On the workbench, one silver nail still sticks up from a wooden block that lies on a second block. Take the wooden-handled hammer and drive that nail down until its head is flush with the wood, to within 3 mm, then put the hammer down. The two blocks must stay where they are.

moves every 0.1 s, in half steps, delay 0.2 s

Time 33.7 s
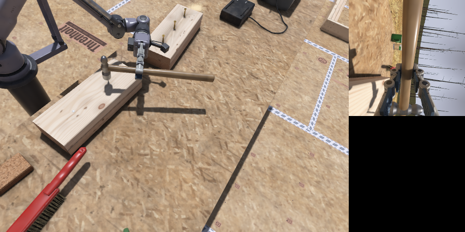C558 R484628374501499400522402502021

R480680435530508434500
R493544483507504486500
R515370549481496549500
R516354556478494551500
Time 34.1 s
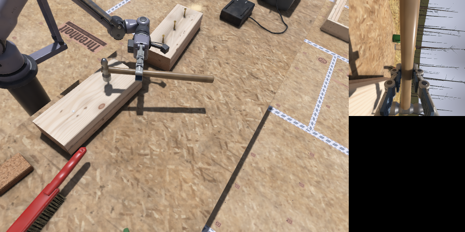C558 R482647368499508400499400492021

R505446521492498520500
R491596466516504465500
R479686432530508430500
R488568462515504463500
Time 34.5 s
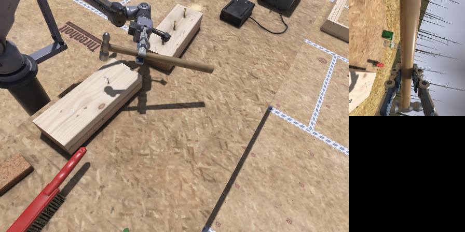C558 R484628375501499400521402501021

R504408514499498515500
R508396524497498519500
R503456508
R502492501
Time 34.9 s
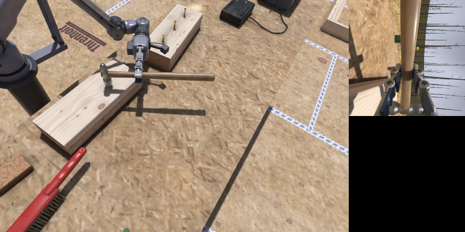C558 R483634370500508400504400492021

hold
hold
R500498500501500503500
R487474516493502514500
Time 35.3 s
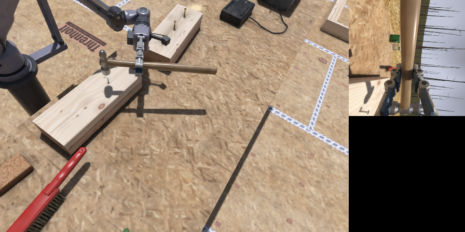C558 R483632371500506400505400494021

R467434546476506533500
R479498532486504513500
R522654471523496460500
R530656455526496455500
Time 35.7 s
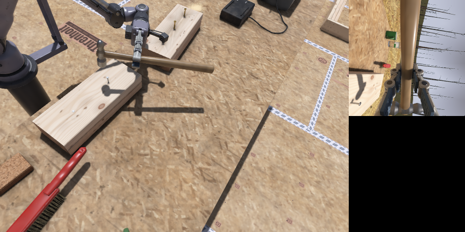C558 R480625375498498400516401502021

R489450512491504518500
R459330553473508547500
R469364542479504536500
R501502498501500498500
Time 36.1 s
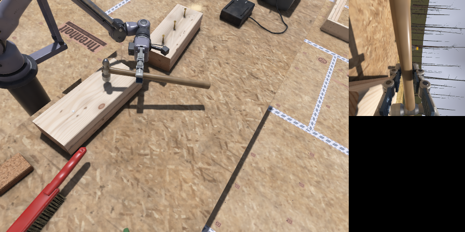C558 R480632375498499400513401501022

R537664452529494450500
R539676448532494447500
R495476504496502507500
R461332552473506547500
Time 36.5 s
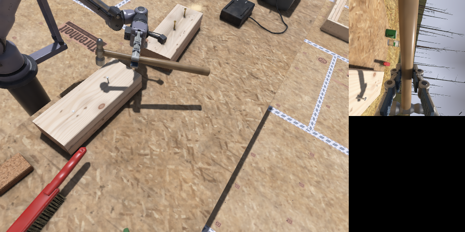C558 R481638374499503400506400497020

R467356546475504539500
R495484504498502504500
R534646457526496455500
R541684447533494445500
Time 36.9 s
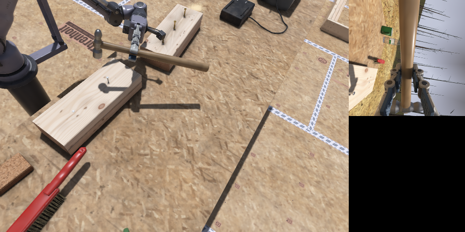C558 R478623378497494400522403505021

R498496499499500502500
R460334551473506547500
R462346550475506539500
R493468510495502506500
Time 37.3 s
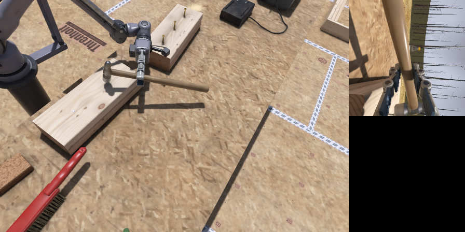C558 R481635374498501400510401499022

R531628462521494459500
R543692444533492441500
R503516495503500495500
R461340549475508548500
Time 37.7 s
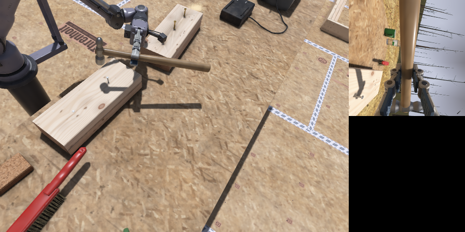C558 R483642372500505400501400495021

R462340550475506543500
R488450514492502511500
R526612468519496465500
R544700442536492440500
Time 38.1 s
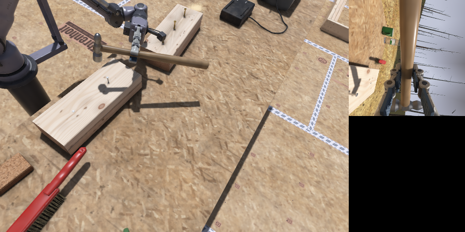C558 R478623378497494400521402505021

R509544487508500489500
R464346547476508546500
R462328555472506549500
R485436519489502517500
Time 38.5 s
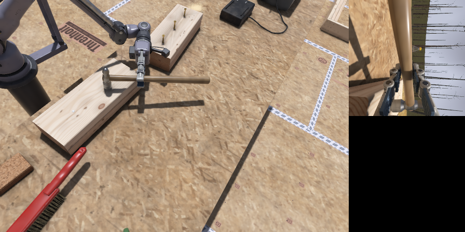C558 R482638374498503400506400497022

R524598472516496470500
R549712437538492436500
R528594463523496465500
R495410509498500512500
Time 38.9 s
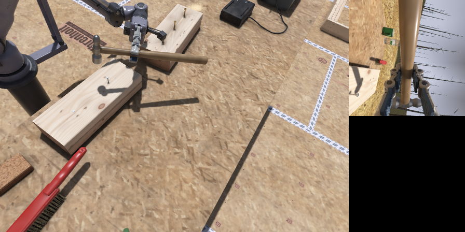C558 R482639374499504400503400496021

R487380525493500517500
R492442511495500509500
hold
hold
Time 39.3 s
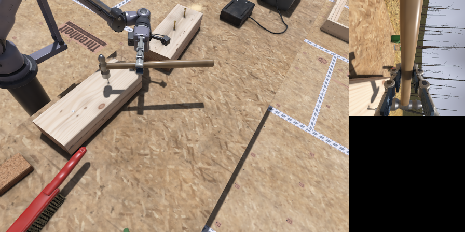C558 R483632373500506400503400494021

R485452524481504524500
R477436540470506536500
R504570509501500494500
R536702467534494448500
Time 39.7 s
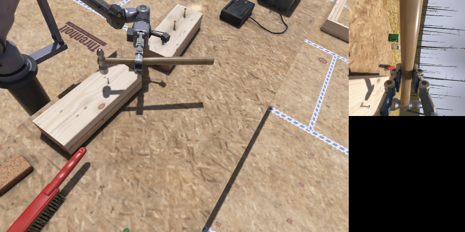C558 R481625377498497400514401503021

R512568486511500483500
R470358527475506543500
R466328534470506545500
hold
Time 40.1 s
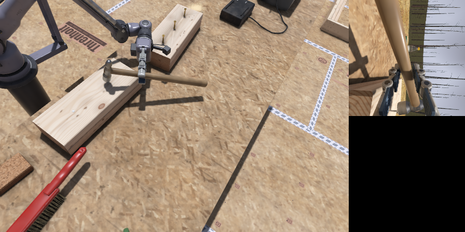C558 R483638376498501400506400499022

R518592482518496474500
R542720459543492439500
R518594482517498475500
R474370525478506538500
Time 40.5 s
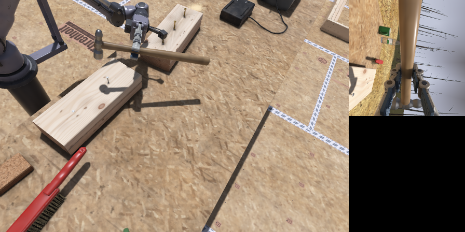C558 R481630377498497400513401503021

R465320536469506547500
R481404519483504525500
R515572485513498480500
R542716459541492440500
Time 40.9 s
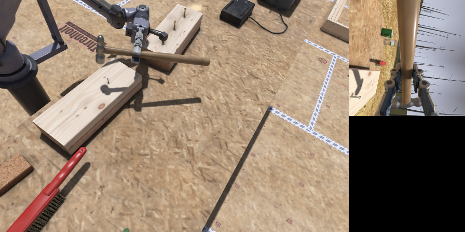C558 R480622379497491400520402508021

R521614477521496468500
R477384522478504534500
R464316538467506550500
R477392522481506528500
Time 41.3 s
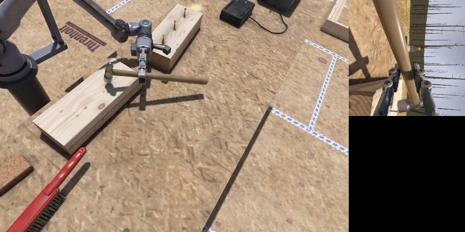C558 R483641375499503400503400497022

R511556488510500485500
R541710461540492442500
R526632475524496463500
R481402519481504528500
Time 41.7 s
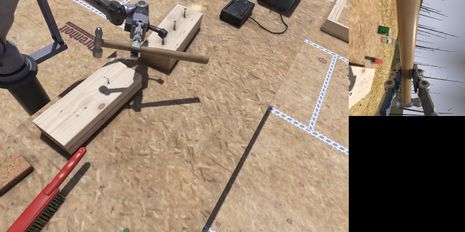C558 R482634376498500400509400500021

R464316538467506546500
R475380523478504529500
R509540491508498489500
R540698462538492445500
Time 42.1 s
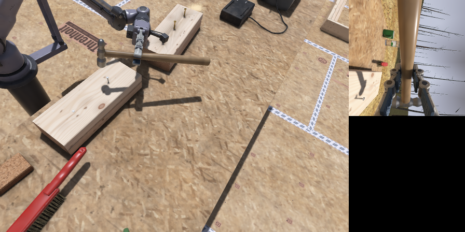C558 R480622379497491400520402508021

R529652470
R484422514484504521500
R463318537467508546500
R474368527475506534500
